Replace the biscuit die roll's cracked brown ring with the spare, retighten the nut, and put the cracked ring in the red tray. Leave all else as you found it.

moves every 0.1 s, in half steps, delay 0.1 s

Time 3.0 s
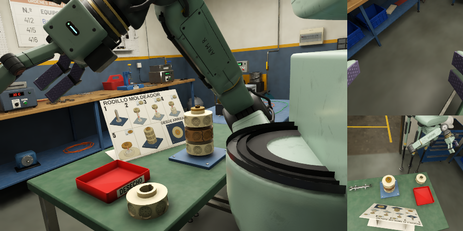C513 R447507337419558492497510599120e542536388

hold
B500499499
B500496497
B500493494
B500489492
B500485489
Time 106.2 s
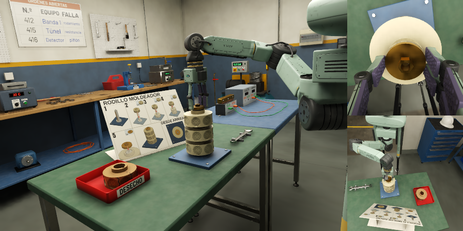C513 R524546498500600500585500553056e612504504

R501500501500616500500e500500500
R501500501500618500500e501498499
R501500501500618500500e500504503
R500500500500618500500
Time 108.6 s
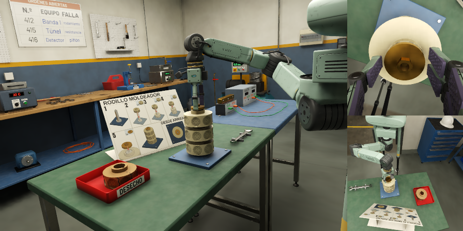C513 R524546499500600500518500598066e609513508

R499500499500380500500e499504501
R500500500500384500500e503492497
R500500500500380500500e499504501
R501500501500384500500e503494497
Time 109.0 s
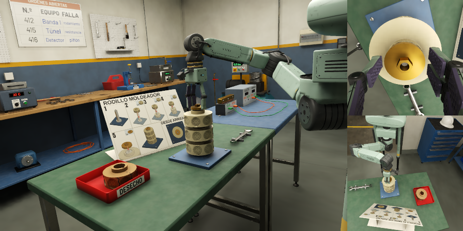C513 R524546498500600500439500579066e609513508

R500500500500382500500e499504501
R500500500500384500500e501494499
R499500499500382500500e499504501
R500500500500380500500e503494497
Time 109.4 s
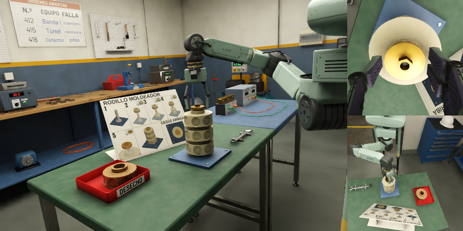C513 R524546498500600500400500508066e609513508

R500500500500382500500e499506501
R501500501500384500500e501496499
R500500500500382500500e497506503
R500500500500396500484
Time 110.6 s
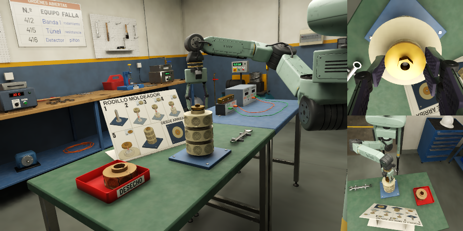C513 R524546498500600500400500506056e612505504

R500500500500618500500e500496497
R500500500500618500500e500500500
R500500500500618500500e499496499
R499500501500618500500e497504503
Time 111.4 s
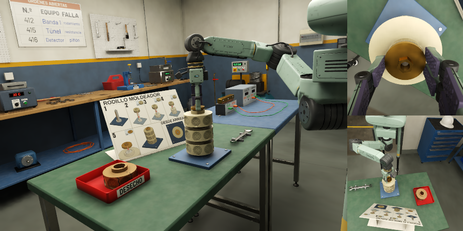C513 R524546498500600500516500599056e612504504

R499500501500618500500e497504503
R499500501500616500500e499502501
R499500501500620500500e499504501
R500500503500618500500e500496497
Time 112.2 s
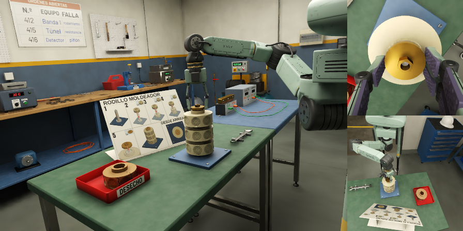C513 R524546498500600500597500476056e612504504

R500500503500620500500e503492497
R500500503500610500500
R500500503500574500500
R501500501500530500500
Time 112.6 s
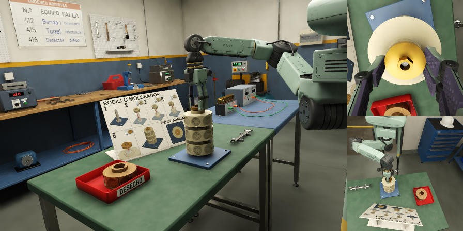C513 R524546498500600500551500414056e612502503

hold
hold
R501500501500454500510
R501500501500408500500e492542521
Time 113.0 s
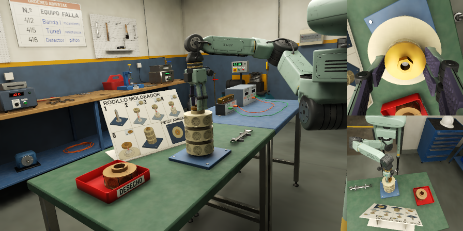C513 R524546498500600500547500412056e613501502

R501500501500382500500
R500500500500384500500
R499500499500382500500
R500500500500382500500e491526511
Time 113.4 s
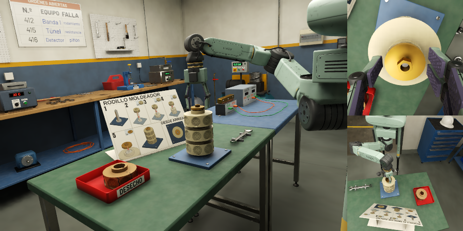C513 R524546498500600500596500473066e611509506

R500500500500382500500e494514505
R500500500500384500500e500500500
R500500500500382500500e500500500
R500500500500380500500e501496499
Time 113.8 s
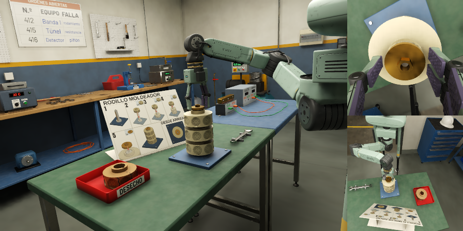C513 R524546498500600500585500553066e609513508

R500500500500382500500e499502501
R500500500500384500500e500498500
R500500500500382500500e500502500
R500500500500382500500e501498499
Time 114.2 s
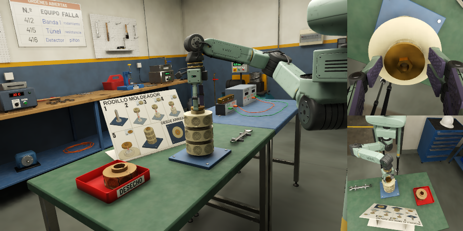C513 R524546499500600500518500598066e609513508

R500500500500382500500e500502500
R500500500500382500500e501496499
R500500500500382500500e500500500
R500500500500384500500e500498500
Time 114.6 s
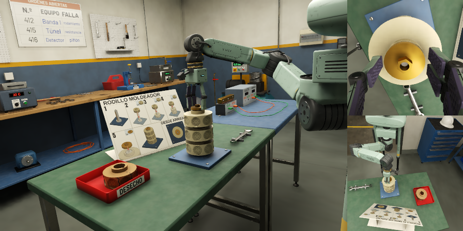C513 R524546499500600500439500579066e609513508

R500500500500382500500e499502501
R500500500500384500500e497508503
R500500500500382500500e499504501
R500500500500384500500e499502501
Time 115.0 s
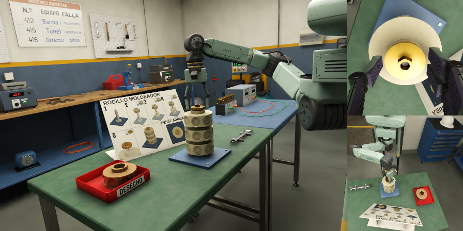C513 R524546498500600500400500508066e609513508

R500500500500382500500e501496499
R500500500500382500500e500502500
R500500500500382500500e501496499
R500500500500398500484
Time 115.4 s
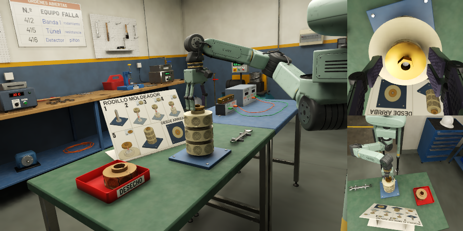C513 R524546498500600500427500432066e609513508

R500500500500474500500
R500502500500560500500e509474489
R500500500500608500500
R500500500500620500500
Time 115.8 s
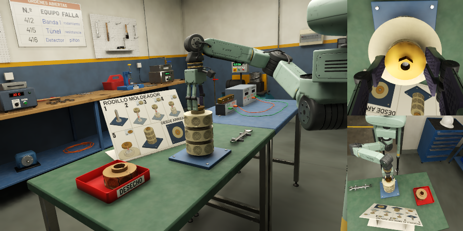C513 R524546498500600500429500430057e610512507

R500500500500620500500
R500500500500618500490e506478489
R500500500500618500500e502490496
R500500500500618500500e499502501
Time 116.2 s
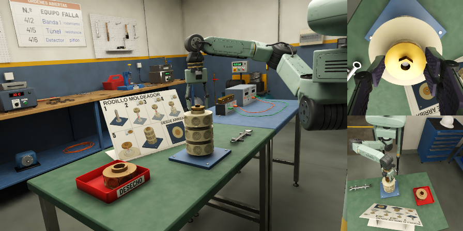C513 R524546498500600500400500506056e612504504

R500500500500620500500e497506503
R499500501500616500500e497500500
R499500501500620500500e499498499
R499500501500616500500e500494497
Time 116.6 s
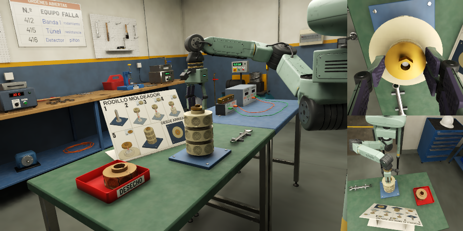C513 R524546498500600500438500578056e612505504

R499500501500618500500e497504503
R499500501500618500500e499502501
R499500501500618500500e497504503
R499500501500620500500e500496497
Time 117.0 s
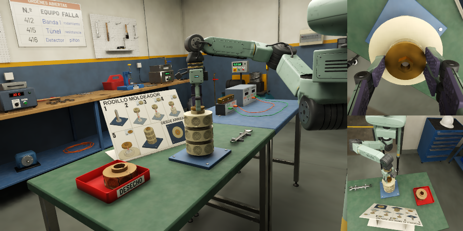C513 R524546498500600500516500599056e612505504

R499500501500618500500e500500500
R500500503500620500500e499504501
R500500503500620500500e500500500
R500500503500618500500e501498499
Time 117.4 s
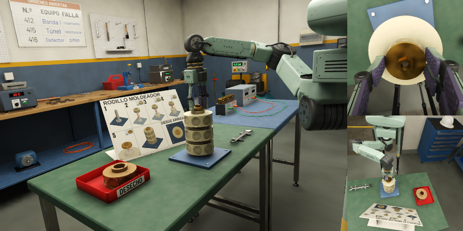C513 R524547498500600500583500555056e612505504

R500500503500620500500e503494497
R500500503500618500500e500504503
R500500503500618500500e501502501
R500500503500616500500e500506503
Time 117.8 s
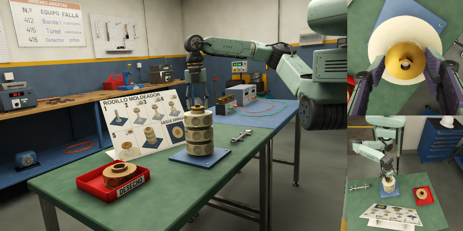C513 R524547498500600500597500475056e612504504

R501500501501618499500
R501500501501612499500e508470485
R501500501500572500500
R501500501500528500500
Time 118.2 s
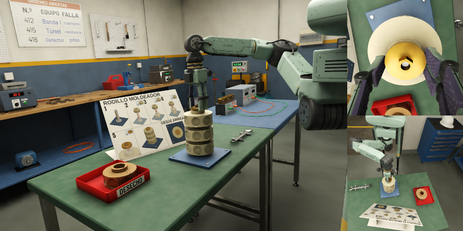C513 R524547498500600500551500414056e613502503

hold
hold
R501500501500454500510
R501500501500408500500
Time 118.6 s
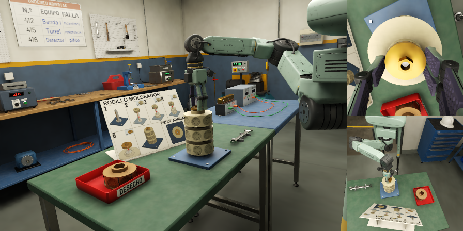C513 R524547498500600500548500412056e613500502

R501500501500384500500
R500500500501384499500e486546521
R499500499501382499500
R500500500500380500500
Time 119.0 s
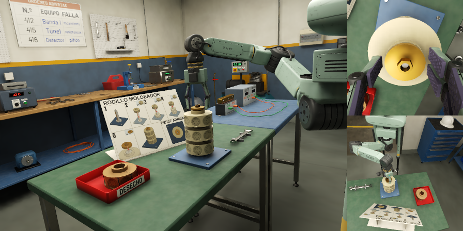C513 R524547499500600500596500474066e611508506

R500500500500384500500e497512506
R500500500500382500500
R500500500500382500500e501496499
R500502500500382500500
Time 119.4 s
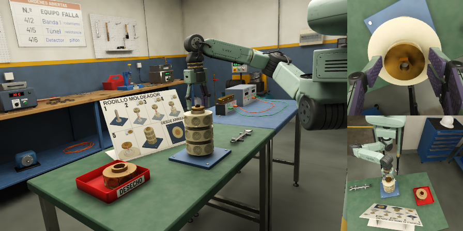C513 R524546498500600500585500553066e609513508

R500500500500382500500e503494497
R499500499500384500500e500500500
R500498500500384500500e504490496
R500500500500382500500
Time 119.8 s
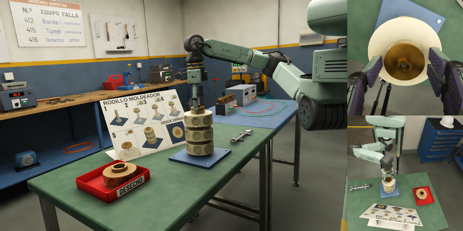C513 R524546498500600500517500599066e609513508

R501500501500384500500e501496499
R500502500500384500500e500500500
R500500500500384500500e504490496
R499500499500382500500e499504501
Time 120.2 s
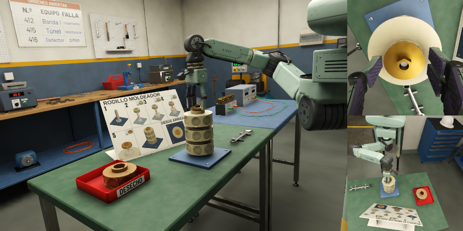C513 R524547498500600500439500579066e609513508

R500500500500382500500e501496499
R501500499500382500500e499504501
R501500501500382500500e503494497
R500500500500382500500e499502501
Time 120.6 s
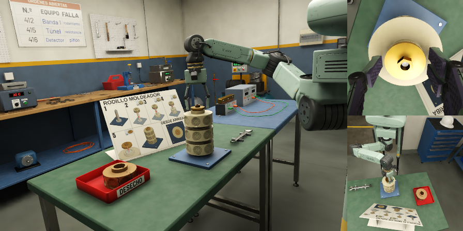C513 R524547498500600500400500508066e609513508

R500500500500382500500e501494499
R499500499500384500500e499504501
R500500500500382500500e501496499
R500500500500398500484e500500500
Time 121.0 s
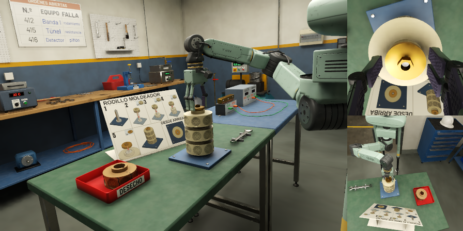C513 R524547498500600500427500431066e609513508

R501500501500476500500
R500500500500560500500
R500500500500606500500
R499500501500618500500
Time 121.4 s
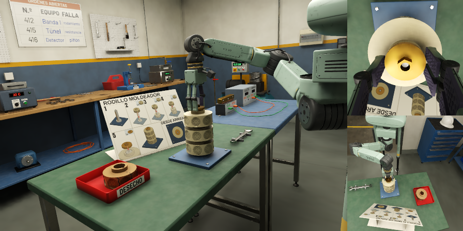C513 R524547498500600500428500431057e610511507

R499500501500618500500e508468485
R499500501500618500500e505480490
R499500501501620499490e500500500
R499500501501618499500
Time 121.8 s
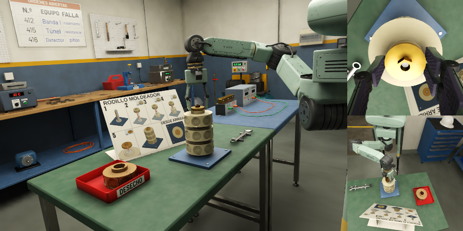C513 R524547498500600499400500507057e612505504

R499500501501616499500e497500500
R500500503500620500500e500500500
R500500503500618500500e497506503
R500500503500618500500e500494497
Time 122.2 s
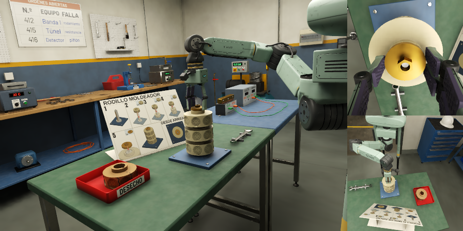C513 R524547498500600500438500578056e612505504

R500500503500618500500e499498499
R500500503500618500500e499502501
R500500503500618500500e499502501
R500500503500620500500e497506503
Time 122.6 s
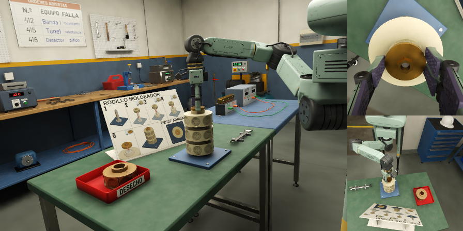C513 R524547498500600500515500599056e612505504

R500500503500618500500e499496499
R500500503500618500500e500500500
R501500501500618500500e500498500
R501500501500618500500e499504501
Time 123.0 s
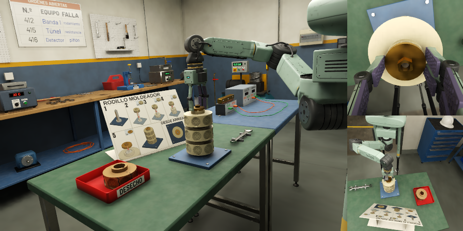C513 R524547498500600500584500555056e612504504

R501500501500618500500e500496497
R501500501500618500500e500500500
R501500501500620500500e499502501
R501500501500618500500e500500500
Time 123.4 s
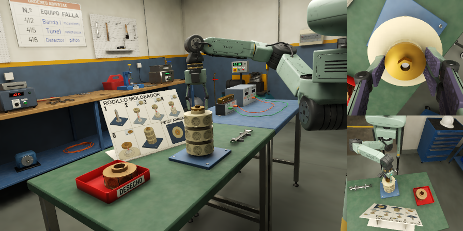C513 R524547498500600500597500475056e612504504

R500500500500616500500
R500500500500610500500e505476487
R500500500500572500500
hold
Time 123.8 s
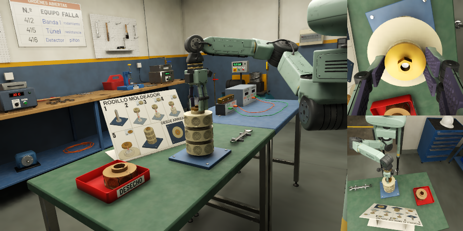C513 R524547498500600500551500414056e613501502

hold
R500498500500500500500
R500498500500494500510
R500498500500456500500e495524513
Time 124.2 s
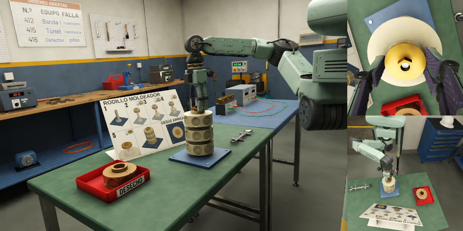C513 R524547498500600500546500411057e613501502

R500500500500414500500
R499502501500390500500
R499502501500386500500
R500500500500386500500
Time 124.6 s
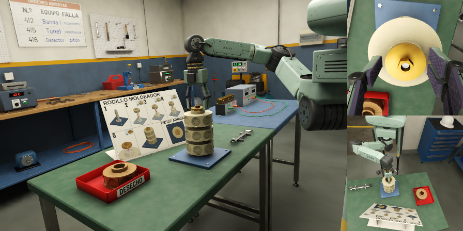C513 R524547499500600500588500453067e612507505

R500500500500388500500
R500500500500388500500e494514505
R499500499500386500500e497506503
R501500499501386499500e501494499
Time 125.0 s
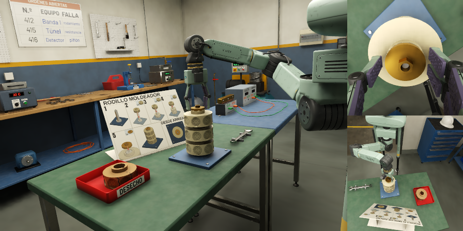C513 R524547499500600500595500531067e609513508

R501500499500386500500
R500500500500386500500e501498499
R499502501500388500500e500500500
R500500500500386500500e504488496
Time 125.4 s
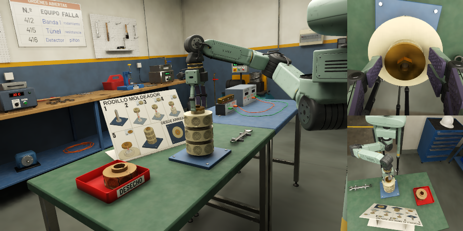C513 R524547498500600500543500590067e609514508

R500500500500388500500
R501500501500386500500e503494497
R500500500500386500500
R500498500500388500500e501498499
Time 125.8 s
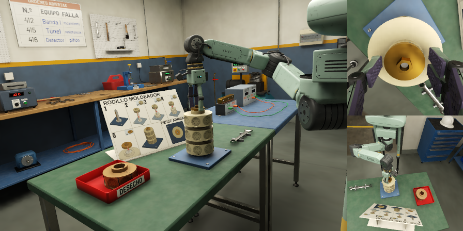C513 R524547499500600500465500594067e609513508

R499500499500388500500e500500500
R500500500500386500500e503492497
R500500500500388500500e500500500
R501500501500386500500e501496499
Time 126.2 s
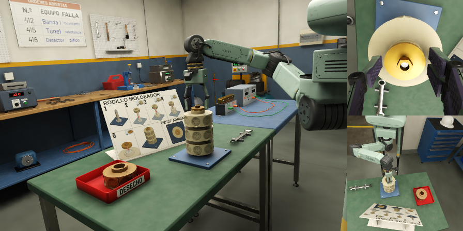C513 R524547498500600500409500541067e609513508

R500500500500386500500e500500500
R500500500500388500500e499504501
R500500500500386500500e500502500
R500500500500386500500e499502501
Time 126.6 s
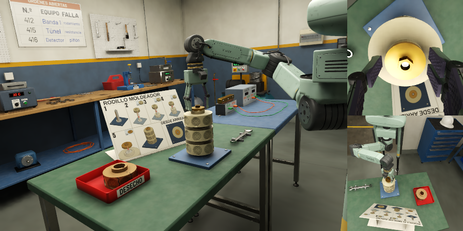C513 R524547498500600500407500463067e609513508

R500500500500386500500e501496499
R500500500500388500500
R500500500500402500483
R500500500500476500500e499504501
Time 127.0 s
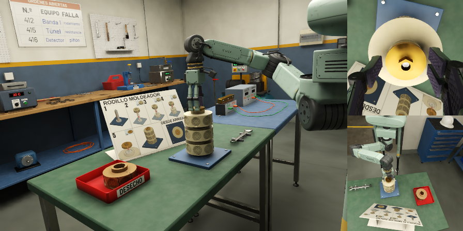C513 R524547498500600500463500407067e609514508

R500500500500560500500
R500500500501606499500
R500500500500614500500
R500500500500614500500
